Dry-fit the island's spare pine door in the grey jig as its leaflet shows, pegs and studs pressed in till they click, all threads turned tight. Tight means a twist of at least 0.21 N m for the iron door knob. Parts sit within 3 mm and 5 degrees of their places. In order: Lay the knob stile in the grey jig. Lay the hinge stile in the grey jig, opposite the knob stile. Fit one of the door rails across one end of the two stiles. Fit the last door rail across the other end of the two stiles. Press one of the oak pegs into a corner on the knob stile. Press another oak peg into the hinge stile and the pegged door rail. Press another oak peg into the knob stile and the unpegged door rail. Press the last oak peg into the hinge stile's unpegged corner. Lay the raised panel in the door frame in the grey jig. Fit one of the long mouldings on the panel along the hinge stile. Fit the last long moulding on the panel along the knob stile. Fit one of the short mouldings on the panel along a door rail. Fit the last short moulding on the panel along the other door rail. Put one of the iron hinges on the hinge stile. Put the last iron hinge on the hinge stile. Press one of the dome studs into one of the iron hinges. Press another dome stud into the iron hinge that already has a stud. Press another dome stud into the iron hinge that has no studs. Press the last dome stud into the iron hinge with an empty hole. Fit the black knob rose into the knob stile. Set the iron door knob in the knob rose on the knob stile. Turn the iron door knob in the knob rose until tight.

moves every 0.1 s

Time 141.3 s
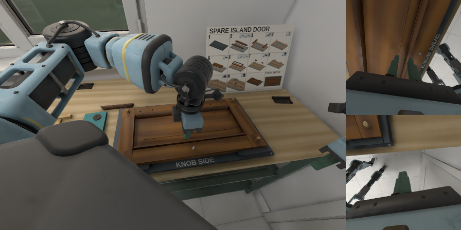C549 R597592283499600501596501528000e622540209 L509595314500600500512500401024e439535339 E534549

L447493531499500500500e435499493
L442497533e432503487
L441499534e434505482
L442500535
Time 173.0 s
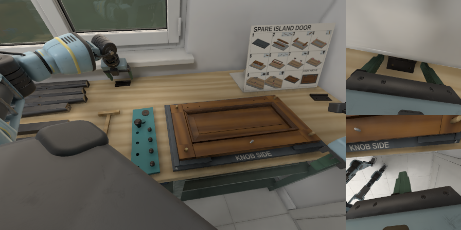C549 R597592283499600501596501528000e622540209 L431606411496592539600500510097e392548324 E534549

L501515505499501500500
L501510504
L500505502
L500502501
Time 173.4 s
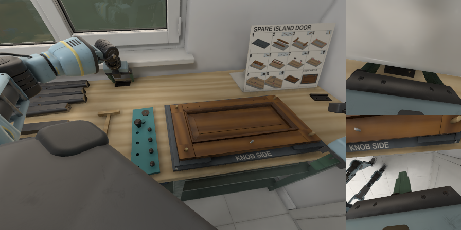C549 R597592283499600501596501528000e622540209 L431610412497592538600500509097e394549325 E534549

hold
L500500500500500500460
L500500500500500500460
L500500500500500500460
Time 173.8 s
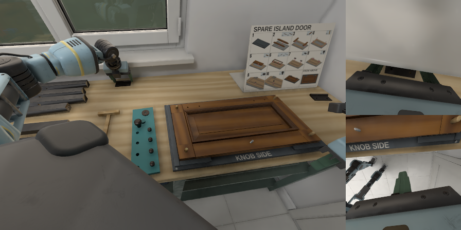C549 R597592283499600501596501528000e622540209 L431610412497592538600500509083e394549325 E534549

L500500500500500500490
L500500500500500500490
L500500500500500500490
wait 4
L507492499
L517484499
L534482498
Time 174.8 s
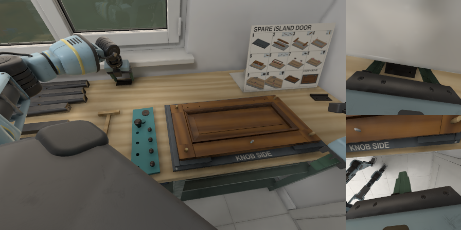C549 R597592283499600501596501528000e622540209 L434607412497592538600500509083e395549326 E534549

L548486496
L559490495
L565492495500499500500
L568493494e542497518
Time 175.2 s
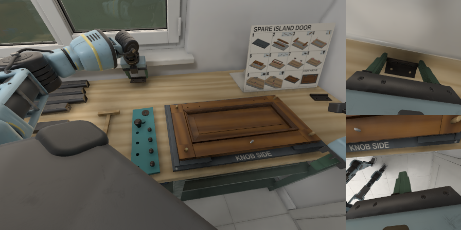C549 R597592283499600501596501528000e622540209 L458602410496592538600500509083e407550332 E534549

L568494492e545498516
L567493486e544499513
L565494480e542499510
L561493472
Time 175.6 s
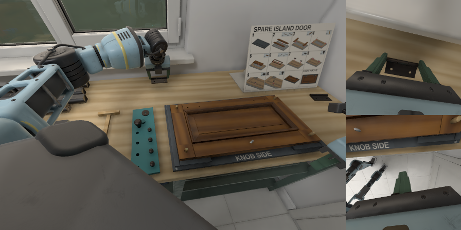C549 R597592283499600501596501528000e622540209 L483600405496592538600500510083e426549338 E534549

L557493464500499500500
L550493456
L544494450
L537495447
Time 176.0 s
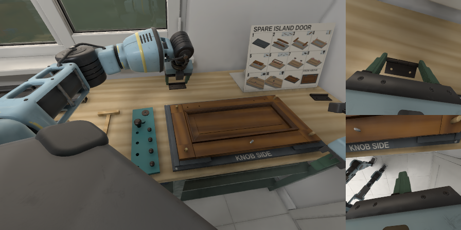C549 R597592283499600501596501528000e622540209 L508597385496592538599500511083e437549339 E534549

L532496446
L525497453e517498500
L521500460499499500500
L516504471
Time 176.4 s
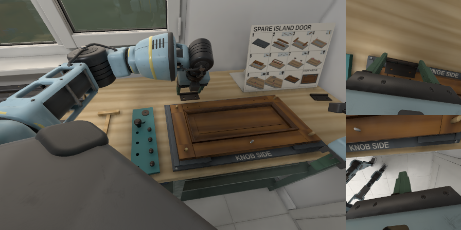C549 R597592283499600501596501528000e622540209 L520596365496592538599500511083e445549339 E534549

L511507479
L505505490
hold
hold
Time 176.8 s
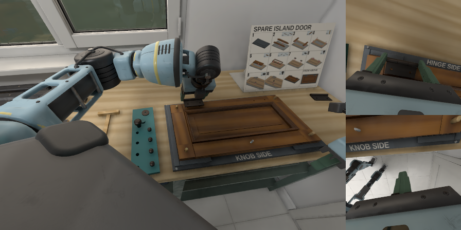C549 R597592283499600501596501528000e622540209 L523598359496593537599500512083e448550338 E534549

hold
hold
L500503499501500499500
L500507499501500498500
L500507500
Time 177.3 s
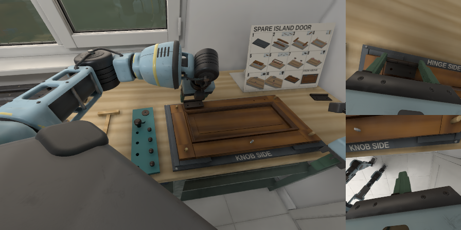C549 R597592283499600501596501528000e622540209 L523600359497592538599498512083e447551338 E534549

L500505500
L500504500
L500503500
L500501500
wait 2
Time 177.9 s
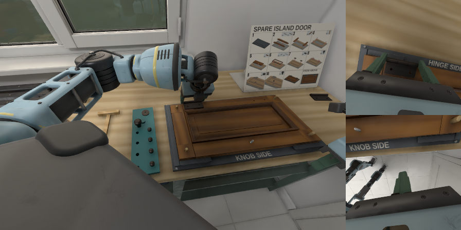C549 R597592283499600501596501528000e622540209 L523601359497592538599498512083e447552338 E534549

L500501500500500500511
hold
hold
hold
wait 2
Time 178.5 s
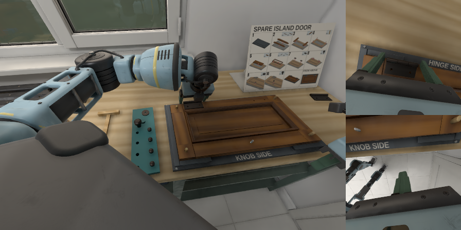C549 R597592283499600501596501528000e622540209 L523601359497592538599498512094e447552338 E534549

L500489499
L500478499498499499500
L500474498493496498500
L499479497486492498500
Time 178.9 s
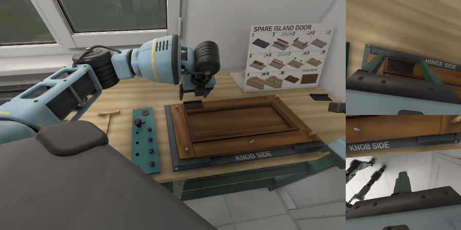C549 R597592283499600501596501528000e622540209 L522594359497594534599498514094e447549339 E534549

L500484495481490497500
L501489494479489496500
L501497495482490496500
L501504497487492496500
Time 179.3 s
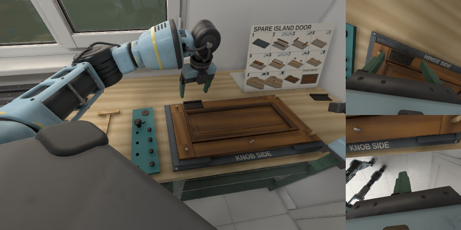C549 R597592283499600501596501528000e622540209 L523589357499600506596499530094e449549338 E534549

L500505498493496498500
hold
hold
hold
hold
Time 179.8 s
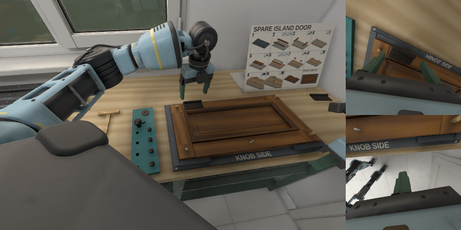C549 R597592283499600501596501528000e622540209 L523591356500600500594500533094e449550338 E534549

B501499504
B503495515
L501500501 B507489532
B511483547
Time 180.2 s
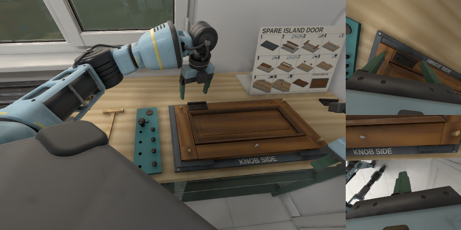C549 R597592283499600501596500528000e621540207 L523591356501600500594499533094e451550339 E534549

B514478559
B516476566
B517475570
B517476568
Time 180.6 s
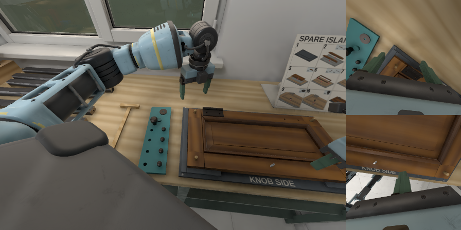C549 R597592283499600501596501528000e620540206 L523591356501600500594499533094e451550339 E534549

B515479562
B512482551
B508487537
B505493521
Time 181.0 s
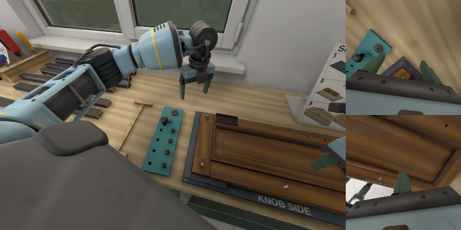C549 R596592283499600501596501528000e621540208 L523591356501600500594499533094e449550339 E534549

B502497510
B501494514
B501488529
B503481545
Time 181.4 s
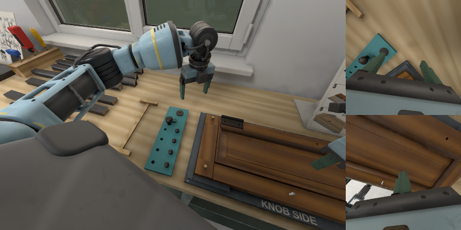C549 R597592283499600501596500528000e622540207 L523591356501600500594499533094e451550339 E534549

B504476558
B505473566
B506472570
B506472569
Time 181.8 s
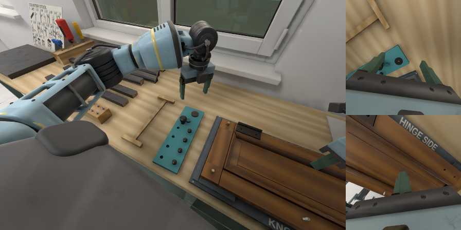C549 R597592283499600501596501528000e621540206 L523591356501600500594499533094e451550340 E534549

B505474564
B504478554
B503483541
B502490524
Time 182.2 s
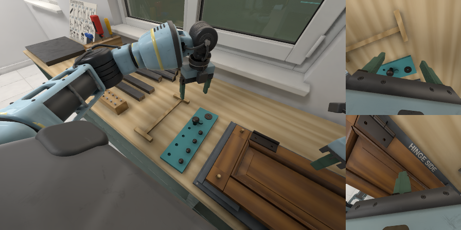C549 R596592283499600501596501528000e621540208 L523591356501600500594499533094e449550339 E534549

B500496511
B499496511
B497491525
B496483542
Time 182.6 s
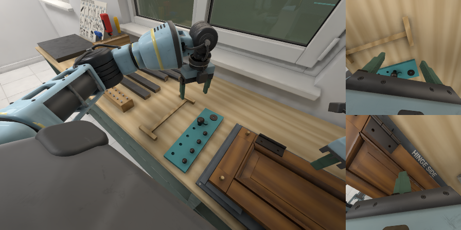C549 R597592283499600501596501528000e622540207 L523591356501600500594499533094e451550339 E534549

B494477556
B494473565
B494472569
B494472569
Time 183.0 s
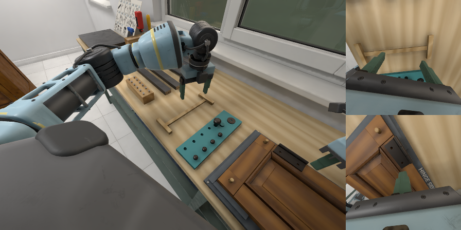C549 R597592283499600501596501528000e621540207 L523591356501600500594499533094e451550340 E534549

B494474565
B495477556
B496482544
B497488530
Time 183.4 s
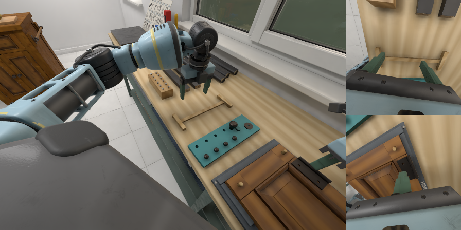C549 R597592283499600501596501528000e621540208 L523591356501600500594499533094e450550340 E534549

B498495514
hold
hold
hold
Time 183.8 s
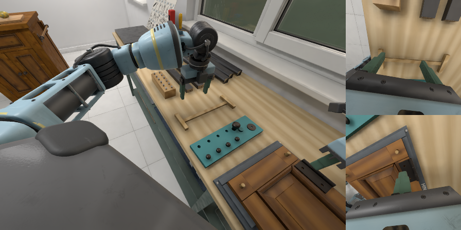C549 R597592283499600501596501528000e622540209 L523591356501600500594499533094e449550338 E534549

hold
hold
hold
E499500
E485500
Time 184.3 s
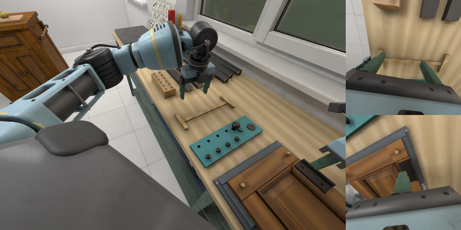C549 R596592283499600501596501529000e622540210 L522591356500600500594499533094e448550338 E534549

E457500
E423500
E392500
E372500
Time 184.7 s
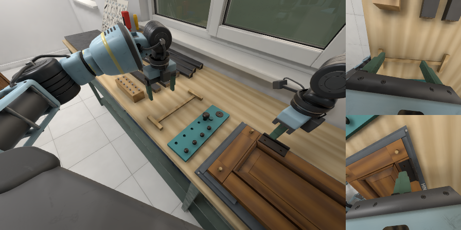C549 R574592312499600501581501558000e623540250 L481591357500600500578499562094e417550316 E515549

E367500
E377500
E403500
E439500
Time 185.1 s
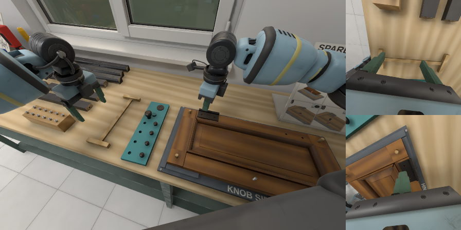C549 R526592338499600500543501590000e598540307 L423591333500600500539499592094e386550266 E487549

hold
hold
hold
hold
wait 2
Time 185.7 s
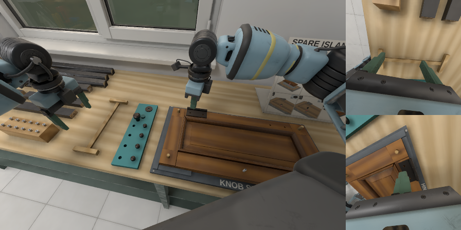C549 R519592340499600500537501593000e593540314 L416591327500600500533499594094e384550258 E483549

R514500498500504500540
R530501495500508500540
R546501493500511500540
R554501491500514500540
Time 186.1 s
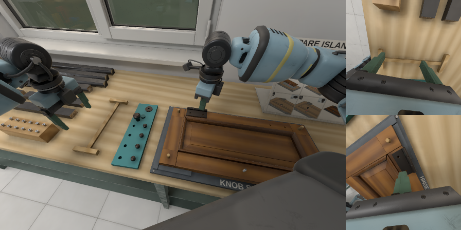C549 R530592338499600500546500589000e603541309 L416591327500600500533499594094e384550258 E483549

R561501490500516500540
R564501490499517499540e551500462
R566502489499517499540e547498458
R565502489500517500540
